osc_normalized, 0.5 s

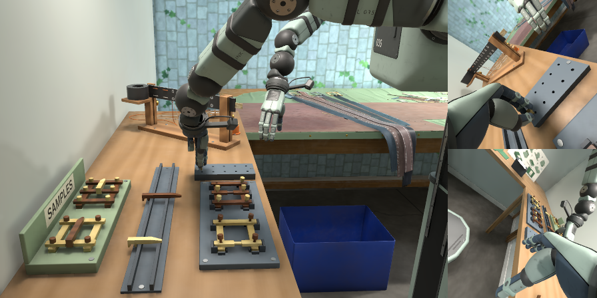R 328 -208 68, -1 0 -100, 36 93 -1, 81, tips 13 -10 103, 18 89 104, 3 90 105, -11 90 102. L 521 -41 43, 0 0 -100, -6 100 0, 1, tips 12 -30 104, 21 -44 106, 5 -42 104, -8 -34 49. Base. Camera 440 859 399, 3 -94 -34, -100 -3 1

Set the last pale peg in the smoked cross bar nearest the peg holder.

[0.000, 0.000, 0.000, 0.000, 0.000, 0.000, -1.00, 0.000, 0.000, 0.000, 0.000, 0.000, 0.000, 0.000, 0.000, 0.000, 0.000, 0.000, 0.000, 0.001, 0.000, 0.084, 0.000, 0.000, 0.000, 0.99, 0.000, 0.000, 0.000, 0.000, 0.000, 0.000, 0.000, 0.000, 0.000, 0.000, -0.006, -0.005, 0.000, 0.000, 0.000]
